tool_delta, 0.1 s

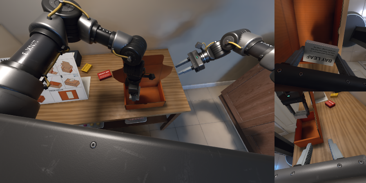R 244 504 439, -80 59 -9, -10 2 99, 46. L -14 559 314, 0 100 -2, -12 -2 -99, 84. Base. Head 8 60. Camera 1476, 0 87 50, 100 0 0

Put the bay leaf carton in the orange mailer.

R500500500 L558479502501500486497 B500500500 E499500
